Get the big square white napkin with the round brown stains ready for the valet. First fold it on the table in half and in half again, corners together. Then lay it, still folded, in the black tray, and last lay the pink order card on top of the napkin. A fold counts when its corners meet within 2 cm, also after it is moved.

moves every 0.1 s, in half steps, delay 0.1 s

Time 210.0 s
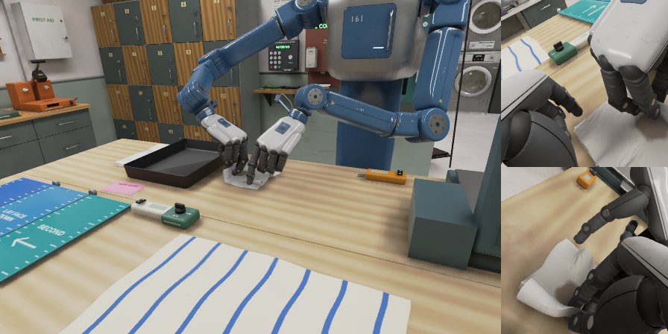C521 R483594498501600500589500455001t522552678i534574679m509575679r486561579l469559572e462513615 L509590483480597517568501573081t521502677i521362678m509438605r486443594l470445585e650566507

L579458499495520493500
L588466499495522493500
L588472499497522494500t500501500e567490459
L581476500498520493500e562486459
L564482501498516493500
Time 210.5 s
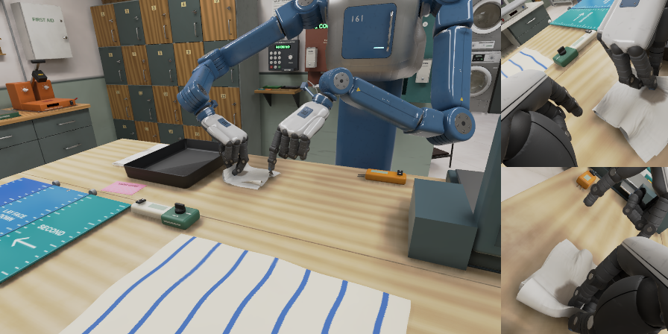C521 R483594498501600500589500455001t522552678i534574679m509575679r486561579l469559572e462513615 L530581482487598514580502560084t521505676i521362678m509438605r486443594l470445585e665565499

L545486501500512494500
L526492502
hold
hold
hold
